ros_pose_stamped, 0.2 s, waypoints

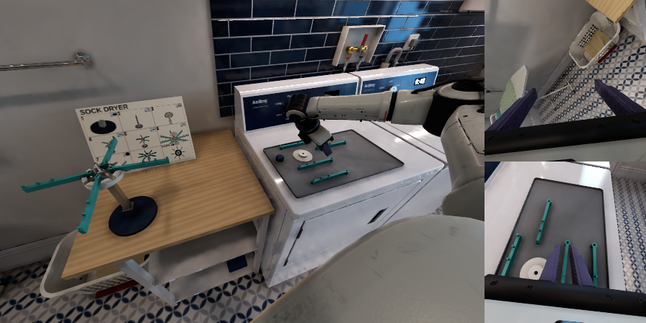R 425 -589 71, -13 -64 -76, -98 20 0, 22. L 383 536 209, 68 20 -71, -51 -56 -65, 128. Base. Camera 141 -44 483, 64 -39 -67, -52 -85 0
right_pose: {position: {x: 0.4251, y: -0.5886, z: 0.0707}, orientation: {x: 0.592, y: -0.727, z: 0.222, w: 0.270}}
right_gripper: {position: 0.0216}
left_pose: {position: {x: 0.3832, y: 0.5361, z: 0.2093}, orientation: {x: -0.837, y: 0.392, z: -0.284, w: 0.254}}
left_gripper: {position: 0.1280}
base: {forward: 0.0000, left: 0.0000, turn_left: 0.000}

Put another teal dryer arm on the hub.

right_pose: {position: {x: 0.4262, y: -0.5869, z: 0.0707}, orientation: {x: 0.591, y: -0.727, z: 0.222, w: 0.271}}
left_pose: {position: {x: 0.3828, y: 0.5375, z: 0.2093}, orientation: {x: -0.837, y: 0.392, z: -0.285, w: 0.254}}
base: {forward: 0.0000, left: 0.0000, turn_left: -0.019}
